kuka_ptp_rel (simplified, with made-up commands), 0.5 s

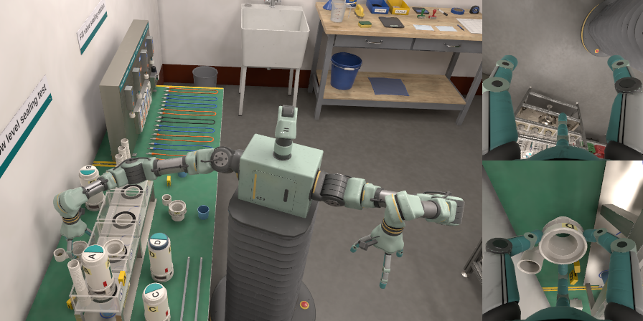R joints 41 71 -30 58 108 -108 -63, 420 -680 83, 8 2 -100, 23 97 4, 68, tips 0 -41 145, 37 22 145, -36 22 145. L joints 151 75 -114 118 -121 149 -120, 304 398 390, 0 0 -100, -26 -97 0, 142, tips 0 82 147, 71 -41 147, -71 -41 147. Torso joints 356. Base. Camera 1251 247 1447, -74 -24 -63, -35 94 5

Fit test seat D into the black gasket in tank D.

R: PTP_REL {A1 11.05, A2 6.46, A3 -2.63, A4 9.00, A5 13.90, A6 -18.33, A7 15.86}
R: GRIP(53.3)
R: SET_thumb({thumb_x 0.0, thumb_y -1.1, thumb_z 0.1})
R: SET_index({index_x 0.1, index_y 0.0, index_z 1.0})
R: SET_middle({middle_x -1.0, middle_y 1.1, middle_z 1.0})
L: PTP_REL {A1 -0.06, A2 -0.04, A3 0.02, A4 -0.03, A5 0.03, A6 -0.06, A7 0.04}
